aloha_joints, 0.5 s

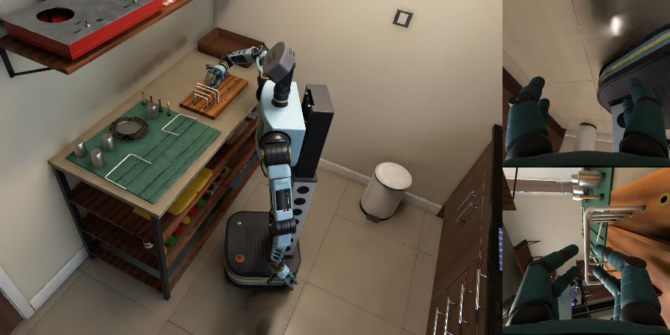R joints 76 92 -118 55 9 98 -126, 348 -528 959, 47 86 -20, -9 -17 -98, 20, tips 19 -18 131, 19 18 131, -19 18 131, -19 -18 131. L joints -13 33 -75 44 -123 17 -21, -64 328 419, -31 -5 -95, 70 -68 -19, 112, tips 19 66 131, 19 -66 131, -19 -66 131, -19 66 131. Torso joints 683. Base. Camera 292 1220 2128, -9 -69 -72, -99 3 10
[-0.222, 0.576, -1.309, 0.761, -2.155, 0.297, -0.360, 1.00, 0.019, 0.066, 0.131, 0.019, -0.066, 0.131, -0.019, -0.066, 0.131, -0.019, 0.066, 0.131, 1.332, 1.613, -2.060, 0.955, 0.148, 1.717, -2.193, 0.18, 0.019, -0.018, 0.131, 0.019, 0.018, 0.131, -0.019, 0.018, 0.131, -0.019, -0.018, 0.131, 0.683, 0.000, 0.000, 0.000]

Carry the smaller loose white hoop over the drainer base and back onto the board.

[-0.221, 0.576, -1.310, 0.759, -2.152, 0.297, -0.363, 1.00, 0.019, 0.066, 0.131, 0.019, -0.066, 0.131, -0.019, -0.066, 0.131, -0.019, 0.066, 0.131, 1.456, 1.800, -1.804, 1.164, -0.193, 1.582, -1.809, 0.18, 0.019, -0.018, 0.131, 0.019, 0.018, 0.131, -0.019, 0.018, 0.131, -0.019, -0.018, 0.131, 0.683, 0.000, 0.000, 0.000]
